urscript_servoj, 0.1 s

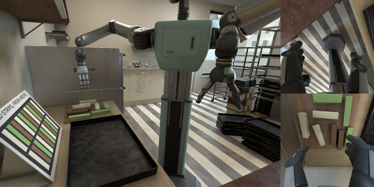R joints 62 133 -93 102 -62 14 19, 61 -697 220, 0 1 -100, 73 68 0, 105, tips 0 -63 146, 23 60 147, 0 60 147, -23 60 147. L joints 127 38 -124 140 -62 11 -84, 360 174 276, 0 0 -100, 0 -100 0, 126, tips 0 76 145, 23 -74 147, 0 -74 147, -23 -74 147. Torso joints 834. Base. Camera 1014 14 472, -93 -25 -27, -27 96 2
servoj([1.0747, 2.3245, -1.6278, 1.7820, -1.0875, 0.2444, 0.3231]) # right
rq_move(43) # right
set_thumb([0.000, -0.063, 0.146]) # right
set_index([0.023, 0.060, 0.147]) # right
set_middle([0.000, 0.060, 0.147]) # right
set_ring([-0.023, 0.060, 0.147]) # right
servoj([2.2081, 0.6614, -2.1715, 2.4350, -1.0881, 0.1909, -1.4730]) # left
rq_move(0) # left
set_thumb([0.000, 0.076, 0.145]) # left
set_index([0.023, -0.074, 0.147]) # left
set_middle([0.000, -0.074, 0.147]) # left
set_ring([-0.023, -0.074, 0.147]) # left
set_torso([0.834])
set_base([0.000, 0.000, 0.0000])

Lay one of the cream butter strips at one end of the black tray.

servoj([1.0693, 2.2636, -1.6973, 1.6427, -1.0251, 0.2797, 0.2007]) # right
rq_move(73) # right
set_thumb([0.000, -0.057, 0.145]) # right
set_index([0.023, 0.049, 0.146]) # right
set_middle([0.000, 0.049, 0.146]) # right
set_ring([-0.023, 0.049, 0.146]) # right
servoj([2.2088, 0.6617, -2.1716, 2.4349, -1.0884, 0.1917, -1.4735]) # left
set_base([0.000, 0.000, -0.0002])
